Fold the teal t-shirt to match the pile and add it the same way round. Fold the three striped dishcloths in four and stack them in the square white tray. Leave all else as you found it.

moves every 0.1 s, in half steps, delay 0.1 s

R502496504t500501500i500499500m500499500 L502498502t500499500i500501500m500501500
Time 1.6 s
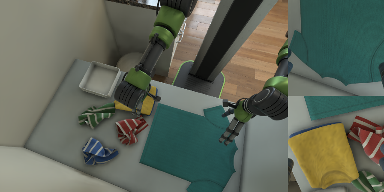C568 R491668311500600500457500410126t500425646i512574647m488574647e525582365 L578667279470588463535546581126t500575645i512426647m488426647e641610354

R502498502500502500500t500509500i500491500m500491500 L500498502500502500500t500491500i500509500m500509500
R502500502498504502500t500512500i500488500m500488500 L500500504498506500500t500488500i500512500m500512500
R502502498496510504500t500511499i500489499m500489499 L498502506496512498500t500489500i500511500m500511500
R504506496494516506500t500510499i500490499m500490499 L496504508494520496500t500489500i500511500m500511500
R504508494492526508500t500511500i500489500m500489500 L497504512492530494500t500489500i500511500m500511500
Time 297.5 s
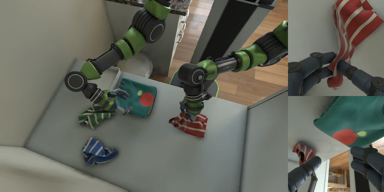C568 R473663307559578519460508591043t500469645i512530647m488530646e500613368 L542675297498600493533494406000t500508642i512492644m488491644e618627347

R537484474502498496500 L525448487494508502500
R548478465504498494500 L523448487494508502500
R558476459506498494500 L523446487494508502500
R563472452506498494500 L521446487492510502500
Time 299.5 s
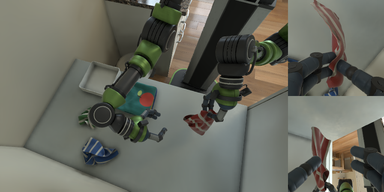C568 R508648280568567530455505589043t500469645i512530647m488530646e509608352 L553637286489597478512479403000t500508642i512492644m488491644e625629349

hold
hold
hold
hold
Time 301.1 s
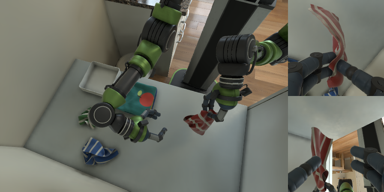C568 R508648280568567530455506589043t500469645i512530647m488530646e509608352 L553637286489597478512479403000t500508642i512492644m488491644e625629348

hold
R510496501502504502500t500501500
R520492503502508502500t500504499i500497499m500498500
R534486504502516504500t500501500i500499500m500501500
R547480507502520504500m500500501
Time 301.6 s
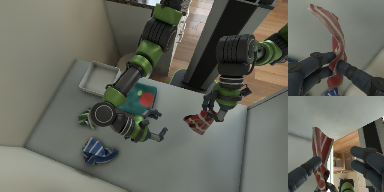C568 R509648280568567529457504590041t500471645i512529646m488529646e510609352 L553637286489597478512479403000t500508642i512492644m488491644e625629348

R553476509502524504500
R555476509502526504500
R555476509502526504500m500499500
R555476509502526504500
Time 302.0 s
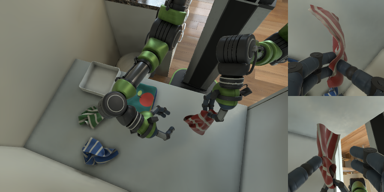C568 R517645280570569521469502595042t500470645i512529646m488530647e515615359 L553637286489597478512479403000t500508642i512492644m488491644e625629348

R555476509502526504500
R552478507502524504500
R545482507502520502500
R532488504500514502500
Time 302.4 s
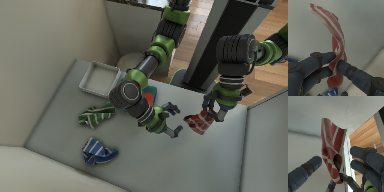C568 R525641281570570513482501598041t500470645i512529646m488529647e522620366 L553637286489597478512479403000t500508642i512492644m488491644e625629348

R520492503
hold
hold
hold
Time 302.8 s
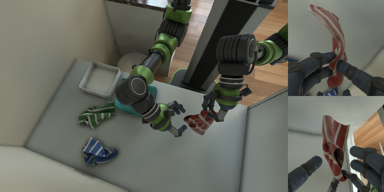C568 R528640281570571509486501599041t500470645i512529646m488529647e524622368 L553637286489597478512479403000t500508642i512492644m488491644e625629348

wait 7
R506504502500498500500t500501500i500499500m500499500
R512510503500496500500
R518516505500494500500
R522520505500492500500
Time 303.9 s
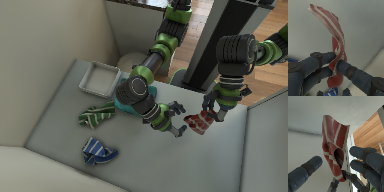C568 R528641281570570510486501599040t500471645i512528646m488529647e524622368 L553637286489597478512479403000t500508642i512492644m488491644e625629348

R524522505500492500500
R524524505500492500500
R524522505500492500500
R520518505500492500500
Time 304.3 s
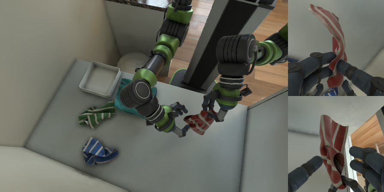C568 R531644282570570513481500598040t500471645i512528646m488528647e526622369 L553637286489597478512479403000t500508642i512492644m488491644e625629348

R514512503
hold
hold
Rt500502500i500497500m500497500
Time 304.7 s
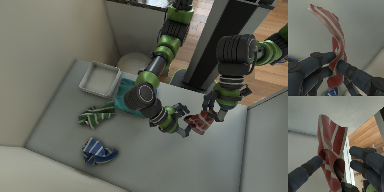C568 R534647282569570515478500598040t500471645i512528646m488528647e526623369 L553637286489597478512479403000t500508642i512492644m488491644e625629348

Rt500505499i500496499m500495499
R502498502t500502500i500498500m500498500
Rt500506499i500495499m500495499
Rt500502500i500498500m500498500
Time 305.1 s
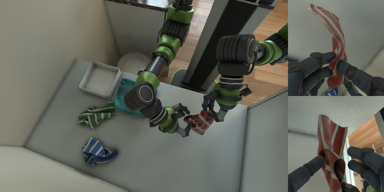C568 R534647282569570515478500598034t500474645i512525646m488525646e526623369 L553637286489597478512479403000t500508642i512492644m488491644e625629348

Rt500504499i500497499m500496499
Rt500501501i500499501m500498501
Rt500504500i500498500m500497500
Rt500513496i500490498m500490497
Rt500503499i500498499m500497499
